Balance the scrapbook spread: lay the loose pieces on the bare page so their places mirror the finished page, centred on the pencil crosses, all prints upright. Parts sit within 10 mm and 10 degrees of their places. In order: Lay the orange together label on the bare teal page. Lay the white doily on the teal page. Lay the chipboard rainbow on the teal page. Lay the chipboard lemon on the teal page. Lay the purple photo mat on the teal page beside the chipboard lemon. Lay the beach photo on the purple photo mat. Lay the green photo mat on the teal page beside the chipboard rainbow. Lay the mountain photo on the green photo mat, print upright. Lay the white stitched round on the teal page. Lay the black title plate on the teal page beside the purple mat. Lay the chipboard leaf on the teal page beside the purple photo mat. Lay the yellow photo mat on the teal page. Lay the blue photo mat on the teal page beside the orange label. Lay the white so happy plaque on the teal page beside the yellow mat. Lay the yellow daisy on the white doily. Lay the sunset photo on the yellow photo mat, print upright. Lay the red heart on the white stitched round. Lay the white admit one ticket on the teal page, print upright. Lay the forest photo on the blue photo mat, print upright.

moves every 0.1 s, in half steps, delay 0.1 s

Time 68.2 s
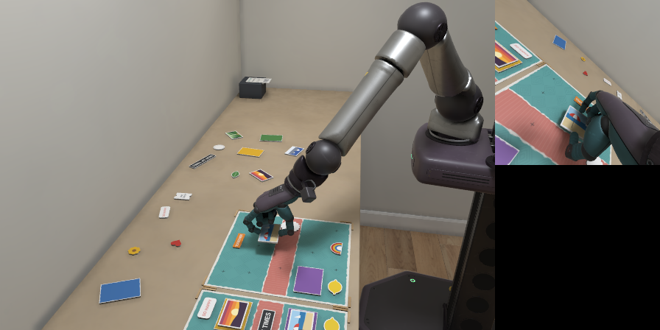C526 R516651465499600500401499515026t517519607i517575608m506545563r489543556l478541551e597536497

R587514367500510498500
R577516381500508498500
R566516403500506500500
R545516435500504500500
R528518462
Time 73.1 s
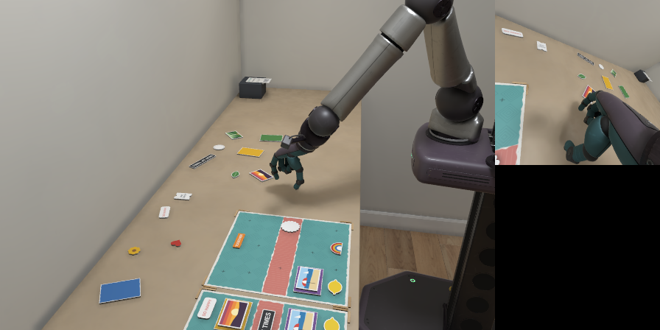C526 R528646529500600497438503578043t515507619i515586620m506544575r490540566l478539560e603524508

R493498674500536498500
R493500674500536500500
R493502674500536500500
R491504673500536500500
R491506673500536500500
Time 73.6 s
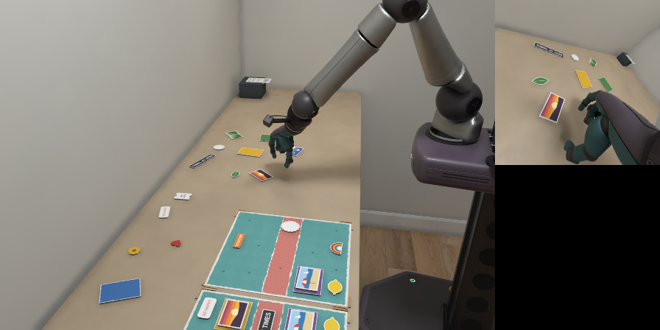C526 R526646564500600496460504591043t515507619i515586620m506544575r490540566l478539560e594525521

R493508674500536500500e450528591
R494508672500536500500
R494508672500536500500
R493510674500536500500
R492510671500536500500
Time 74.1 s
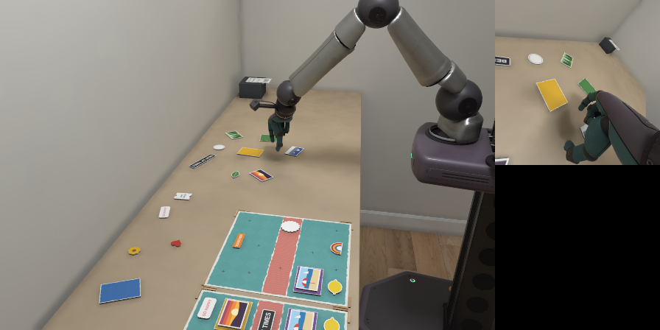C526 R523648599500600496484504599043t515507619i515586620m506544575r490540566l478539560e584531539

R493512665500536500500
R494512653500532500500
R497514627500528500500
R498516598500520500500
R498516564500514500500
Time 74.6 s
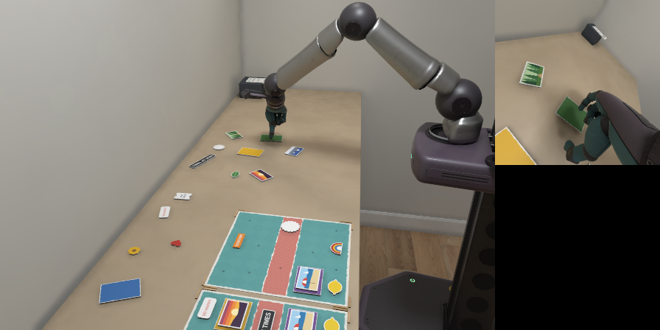C526 R521651630500600495508505600043t515507619i515586620m506544575r490540566l478539560e577542558

R499516537
hold
R503506505
hold
hold
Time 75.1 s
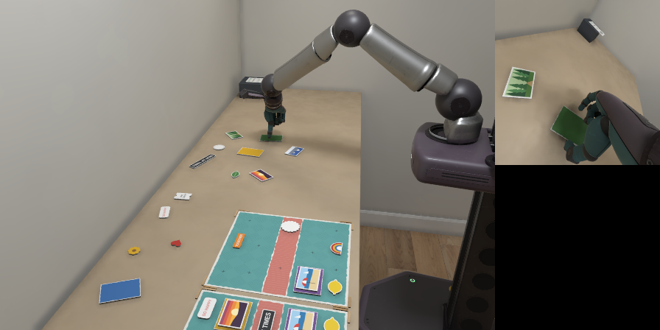C526 R521653636500600495512505599043t515507619i515586620m506544575r490540566l478539560e574548564

hold
R502508500
R501518502502498500500
R501522502
R500520502t500502497i500497495
R502518500t500503498i500498500
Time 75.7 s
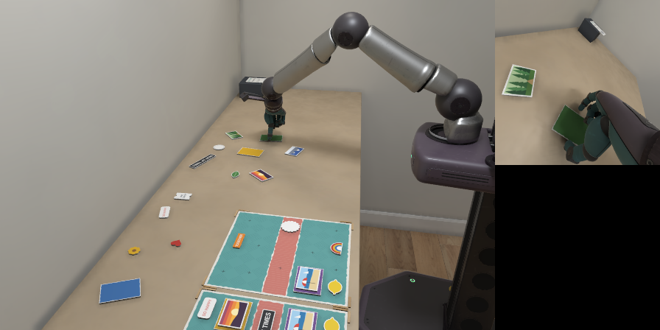C526 R521656637500600496511504599043t515507619i515586620m506544575r490540566l478539560e574549564

R502516500t500506499i501495500m500500498r500500499l501500498
R502514499t500503495i500497494m500499500r501500500l501500500
R502514499t500502498i500499499
Rt500503500i500497500m500500499r500500499l500500499
R502506500t500507499i501493500m500500497r500500497l500500497
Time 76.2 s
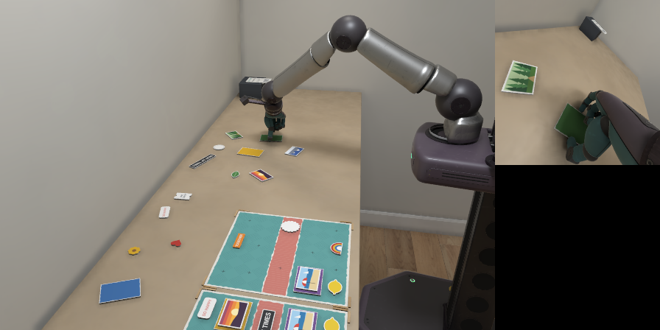C526 R521659637499600496511504599035t515512614i515580614m506543574r491540566l479539559e572551564

R502510499t500506498i501496498
Rt500503498i501498498m500500497r500500497l501500497
Rt500502499m500500497r500500497
R502506499t500502499m500500497l500501498
R502504499i500497499m500500497r499501498
R502502499
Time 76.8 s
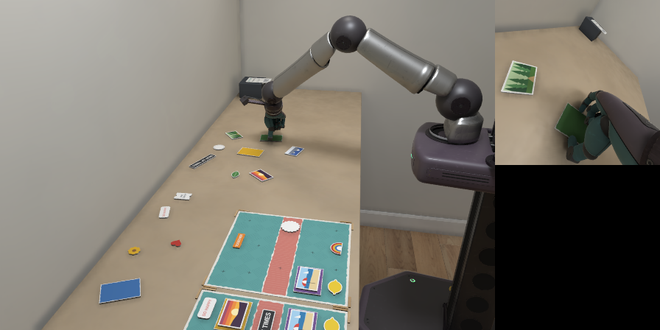C526 R521659637499600497511503599032t515514613i515579613m506543569r490540561l479540555e572551564

R502498499t500503499
R502494499
R502486499i501497499
R502478499
hold
Rt500504499i500496499m500501499r500501499l500501499
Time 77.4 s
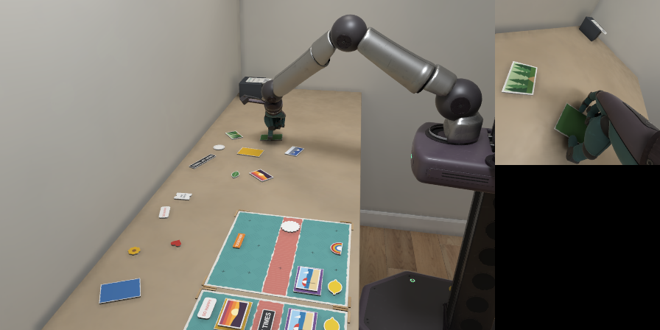C526 R521658637500600496511504599032t515515612i516579612m507543567r490541560l478540554e573550563

Rt500505499i500495499m500501498r500501498l500501498
R502498500t501506498
Rm500500497r500501498l500501498
Rr500501498
R503494497i501494498m500501498
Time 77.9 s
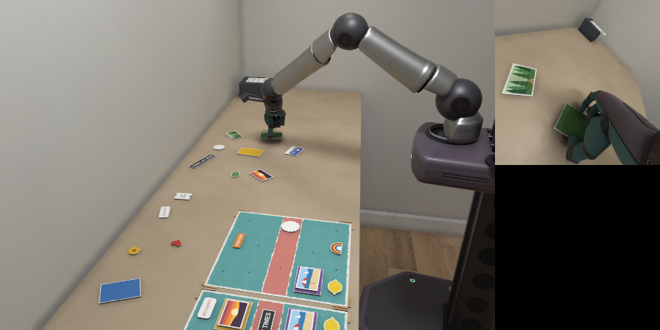C526 R521656637499600496511504599032t515515611i515579612m507544565r490542558l478541552e573549563

R503486488500498500500e508486500
R505478464500492500500e514470485
R509476430500484500500e520456462
R512476394500474500500e523444434
R515480359500466500500
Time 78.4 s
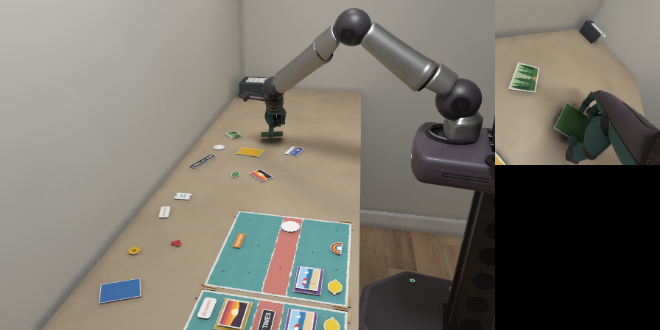C526 R522654632500600496508504600033t516515611i515579612m506545563r490543557l478542551e575545561

R517482341500462500500
R518484331498460500500
R518486329498460500500
R518488329498460500500
R521492328500458500500
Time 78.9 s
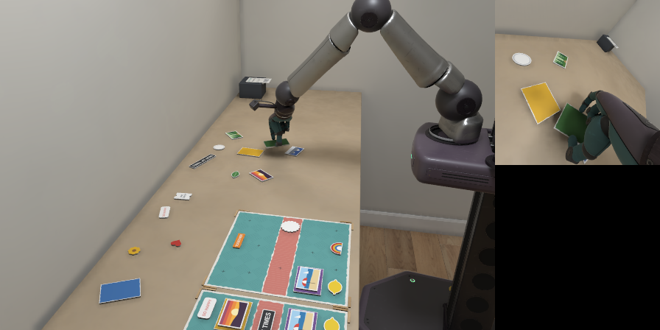C526 R525650601501600496482504598033t516515611i515579612m506545563r490543557l478542551e582533542

R520492330500460500500
R520494330500458500500e551472414
R518496329498460500500
R518498329498458500500
R518500329498458500500
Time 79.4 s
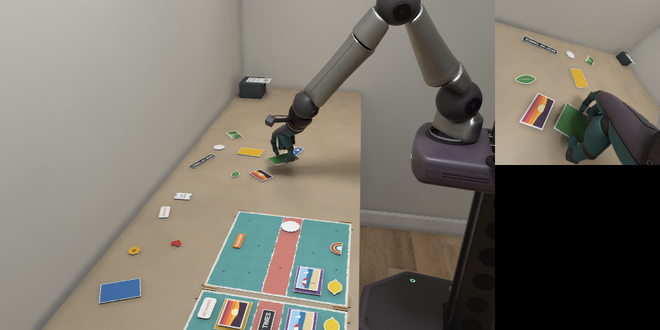C526 R528649566502600497455504589033t516515611i515579612m506545563r490543557l478542551e592526522

R520502330500458500500
R520502330500460500500
R520504330500460500500t499506499
R518504329498460500500e542500449
R518506329498458500500e537504454
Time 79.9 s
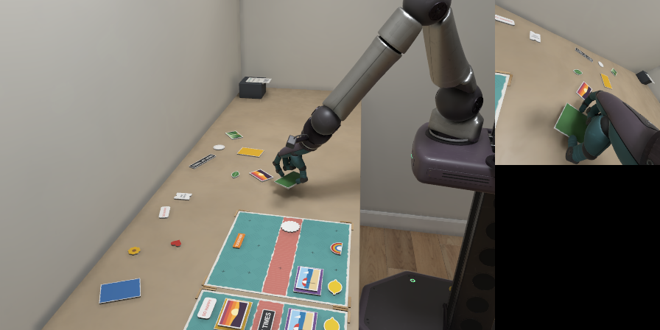C526 R532650531503600497431504572033t516515611i515579612m506545563r490543557l478542551e603525507

R518508329498458500500e532508456
R520510330500458500500e528512454
R520510330500460500500e522516454
R520510332500460500500e517520457
R518512331498460500500e513524458
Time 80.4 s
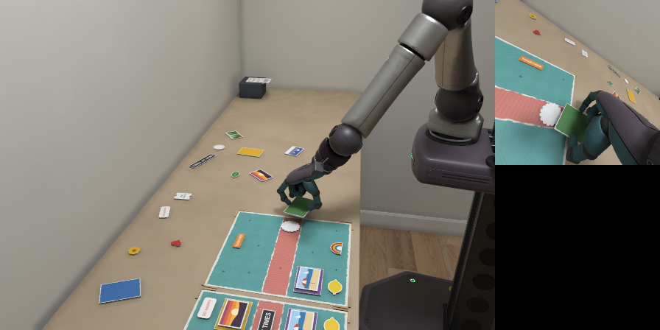C526 R535651496504600498413504549033t515515611i515579612m506545563r490543557l478542551e609527497

R517512343498462500500e508526461
R515514366498468501500e503526466
R513512400500476502500
R510514436500484502500
R504516466
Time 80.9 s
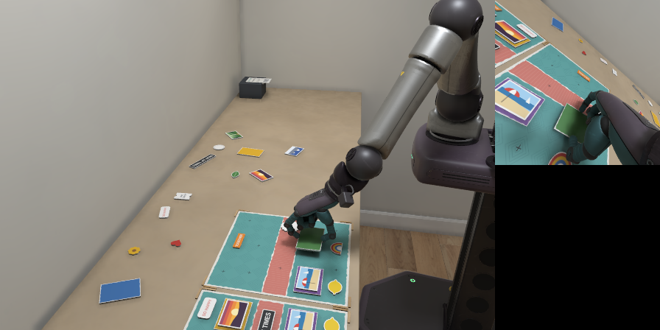C526 R539654466504600499404504526033t515515611i515579612m506545563r490543557l478542551e611531489

R503520488
R501520496498498500500
R502516500
R501510502t500503499i500497499
R501502502t500501500i500499500
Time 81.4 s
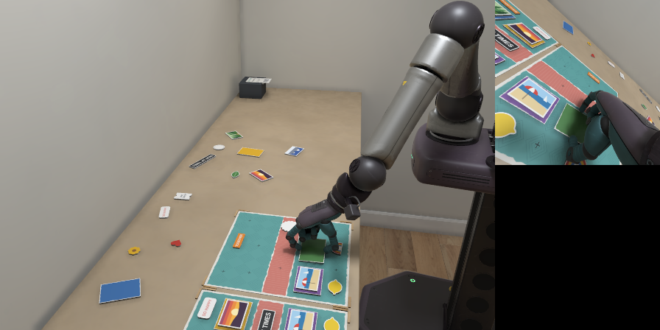C526 R539658461504600499403504522033t515515611i515579612m506545563r490543557l478542551e610535486

Rt500498503i500502504
hold
Rt500498503
Ri500501501
R501498502
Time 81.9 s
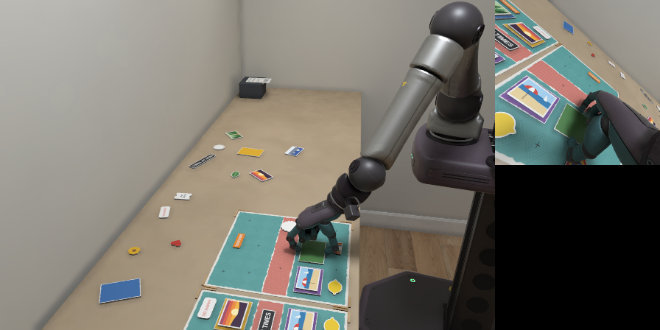C526 R539658461504600499403504522035t515513614i515580615m506545563r490543557l478542551e610535486

R501496502i500502501
R501494502
hold
Rm500500501r500500501l500500501
Rt500498500m500499505r500499502l501498503
Ri500501499m500498507r500498506l501497505
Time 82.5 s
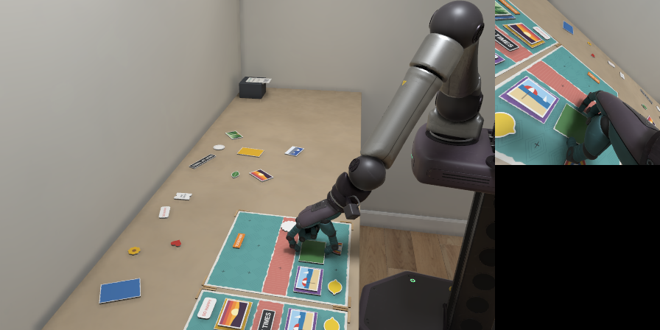C526 R539658462504600499403504522036t515513615i515582616m506545563r490543557l478542552e610534487

Rt500498500m500498508r500499504l500499504
R502496500m500500506l500500502
R502488500t500499500i500501500m500500504r500500502l500500502
R501480502t500502496i500497495m500500503r500499505l501499504
R502470509t500502500i500498500m500500501r500499504l501499503
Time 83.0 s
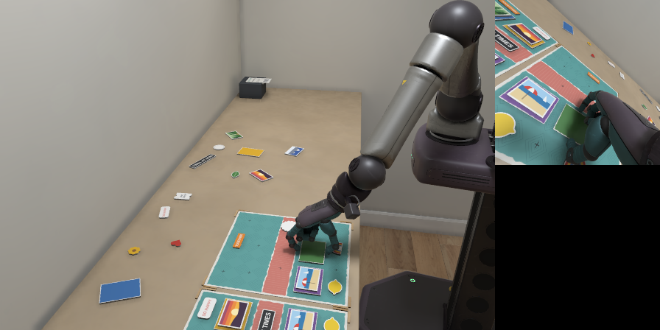C526 R539657461504600499403504522038t515510615i515583615m506544573r490541562l478540556e611534487

R503466521502502500500t500506499i500495499m500500499r500500501l501500500
R503464552501504502500t500501498i500501500m499500500r500500501l501500500
R502468589501506502500t500502499i500497498r500500499
R503472627500508502500t500504499i500496498m500500497r500500498l500500498
R505476652500508500500t500499497i500500497m500500501r500500501l500500501
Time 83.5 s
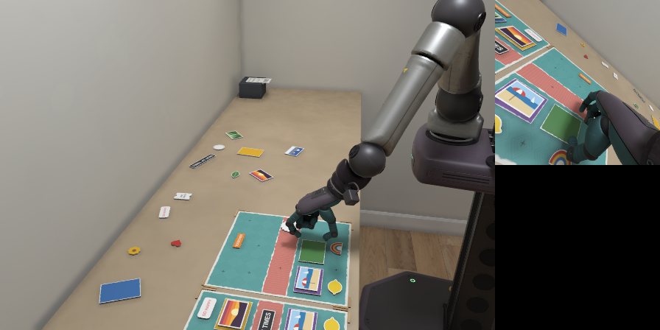C526 R539651468503600499403503524033t515514612i515580613m506543574r490540565l479539559e613529492

R505480666500508500500t500500499i500501500m501500501r500500501l500500501
R506482673502510500500t500502499i500499500m500500499r500500499l500500499
R505486675501510502500t500499499i500502499m500500501r500500501l500500501
R506490673501510502500r500500501
R508494673500510502500l500500501
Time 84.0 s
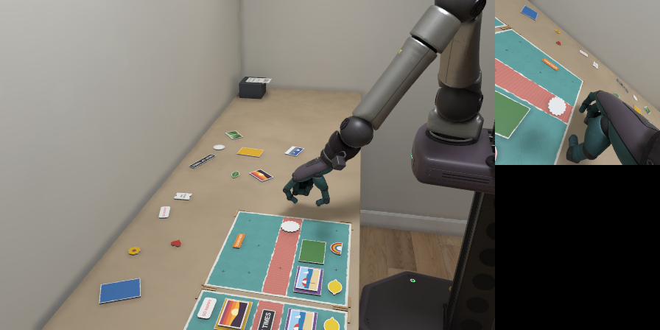C526 R539647501503600499405503530029t515516610i515577611m506543573r490540564l479539558e616522499

R508496673500510500500i500501500e480526474
R507498675502510500500e463540468
R506502673502510500500e443548473
R506504673501510502500e422554489
R504506672501510502500e404554511
